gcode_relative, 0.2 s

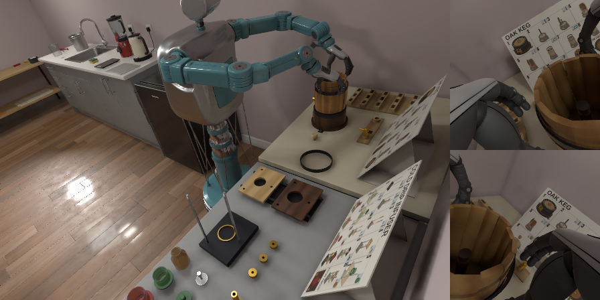R 602 115 981, -3 20 -98, 99 15 0, 63, tips 15 8 124, 24 86 125, 6 86 125. L 590 289 982, 0 -21 -98, -100 2 0, 63, tips 16 -8 125, 24 -86 126, 6 -86 125. Base. Camera 899 -987 1575, -54 60 -60, 82 53 -21

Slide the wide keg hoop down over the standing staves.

T1 G91 G1 X0.0 Y-0.2 Z-2.6 A0.9 B0.6 C0.0 S63.7
T2 G91 G1 X1.3 Y-1.6 Z0.3 A0.7 B0.3 C-0.3 S64.0
